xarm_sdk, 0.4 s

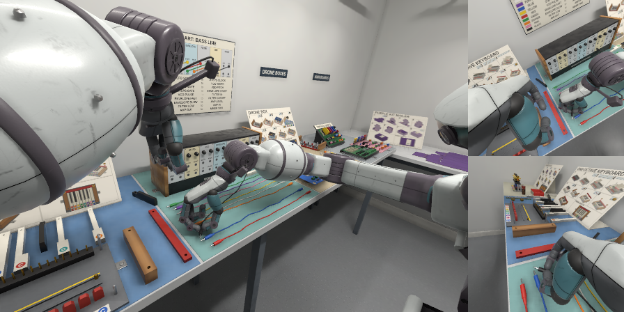R 649 175 13, -29 18 -94, 62 79 -4, 0, tips 24 44 133, 28 68 136, 9 54 80. L 620 263 240, -22 -16 -96, -98 6 21, 8, tips 24 -38 133, 26 -79 135, 8 -54 93. Base. Camera 226 441 450, 70 -62 -36, -64 -76 7
right.set_servo_cartesian([649.2, 175.2, 13.1, -177.4, -19.8, 141.0])
right.set_gripper_position(0)
right.move_thumb(24.4, 44.3, 132.9)
right.move_index(28.0, 67.7, 135.6)
right.move_middle(8.7, 54.4, 80.0)
left.set_servo_cartesian([619.5, 263.2, 240.1, 167.7, -9.6, -91.4])
left.set_gripper_position(57)
left.move_thumb(24.1, -38.0, 133.3)
left.move_index(26.5, -78.6, 135.5)
left.move_middle(8.5, -54.0, 92.7)
base.move(0.0, 0.0, 0.0)

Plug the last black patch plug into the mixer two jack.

right.set_servo_cartesian([655.3, 126.8, 74.5, -176.8, -19.8, 127.0])
right.move_thumb(25.4, 55.3, 127.9)
right.move_index(30.0, 56.7, 129.6)
right.move_middle(8.7, 55.4, 78.0)
left.set_servo_cartesian([619.2, 263.2, 240.6, 167.7, -9.6, -91.4])
left.move_thumb(24.2, -38.0, 133.3)
left.move_index(26.4, -78.9, 135.4)
left.move_middle(8.5, -54.2, 92.2)
base.move(-0.1, 0.0, 0.0)
